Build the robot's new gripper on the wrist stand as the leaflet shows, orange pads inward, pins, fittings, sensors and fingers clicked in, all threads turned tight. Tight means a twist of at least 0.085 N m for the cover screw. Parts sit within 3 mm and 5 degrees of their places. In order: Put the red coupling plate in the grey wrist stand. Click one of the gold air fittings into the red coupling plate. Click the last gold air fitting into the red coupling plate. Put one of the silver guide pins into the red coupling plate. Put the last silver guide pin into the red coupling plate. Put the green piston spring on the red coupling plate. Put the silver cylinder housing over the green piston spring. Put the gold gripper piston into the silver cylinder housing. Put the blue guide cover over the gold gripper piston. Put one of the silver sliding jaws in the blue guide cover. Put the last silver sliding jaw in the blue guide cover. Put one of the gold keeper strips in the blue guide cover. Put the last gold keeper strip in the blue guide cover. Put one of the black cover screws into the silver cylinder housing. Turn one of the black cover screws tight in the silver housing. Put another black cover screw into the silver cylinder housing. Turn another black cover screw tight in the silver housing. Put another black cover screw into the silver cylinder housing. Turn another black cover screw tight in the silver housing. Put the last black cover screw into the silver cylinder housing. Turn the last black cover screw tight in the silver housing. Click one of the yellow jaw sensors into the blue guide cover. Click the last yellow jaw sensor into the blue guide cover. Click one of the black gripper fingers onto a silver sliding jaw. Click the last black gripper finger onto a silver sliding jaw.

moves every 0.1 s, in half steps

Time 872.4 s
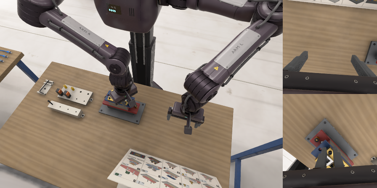C560 R478681339500600500418500442015e421573369 L541676312500600500405500531110e592578357

hold
hold
hold
R497498501500508500500
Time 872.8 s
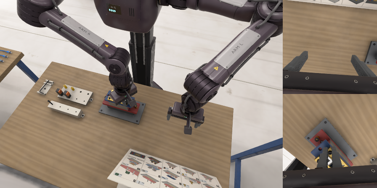C560 R478681339500600500419500442009e421573369 L541676312500600500405500531110e592578357

R496498500500546500500
R494498500498586499500
R493498502498604499500
R493498502500606500500
